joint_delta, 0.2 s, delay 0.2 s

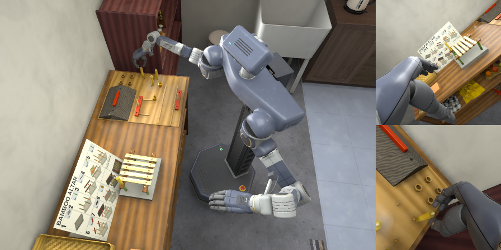R joints 94 60 -57 57 69 -67 -38, 362 -690 124, 0 1 -100, 97 -25 0, 22, tips 15 28 124, 24 65 126, 6 65 125, -10 40 66, -22 39 60. L joints 100 70 -38 101 113 -104 -31, 312 408 396, 19 -15 -97, -77 60 -24, 96, tips 15 12 123, 21 -106 124, 4 -106 125, -13 -107 122, -28 -104 102. Torso joints 624. Base. Camera 550 594 1374, -20 -49 -85, -92 38 0

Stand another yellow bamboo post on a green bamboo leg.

R494472500479490532473499t500500500i500500499m500500500r500500500l500500499
